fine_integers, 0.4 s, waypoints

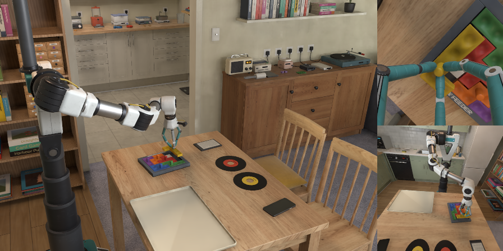R 656 167 828, 14 19 -97, -94 -28 -19, 11, tips 0 -13 198, 10 6 199, -10 6 199. Base. Camera -83 -1588 1802, 39 82 -41, 90 -43 0
65592,16743,82835,-23396,17225,-75,1089,0,-1276,19794,963,583,19856,-994,583,19878,0,0,0

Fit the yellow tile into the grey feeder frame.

65568,16674,81767,-23380,17239,-46,0,0,-273,19441,-623,-289,19212,624,-297,19223,-4,-6,0
